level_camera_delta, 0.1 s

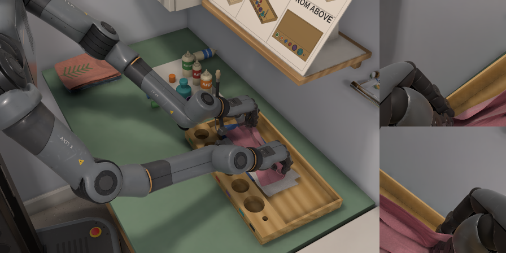R 246 947 833, 37 91 20, 80 -42 42, 0, tips 15 38 124, 24 51 125, 6 50 125, -13 48 121. L 189 942 1004, 38 90 20, -80 43 -42, 0, tips 16 -39 123, 24 -49 124, 6 -49 123, -13 -47 121. Camera 991, -1 69 72, 100 1 0

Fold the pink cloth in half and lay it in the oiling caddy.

R502500499t507538480i498477488m500488494r500500500 L501503503500500500500t506465481i498520490m500509496r500500500
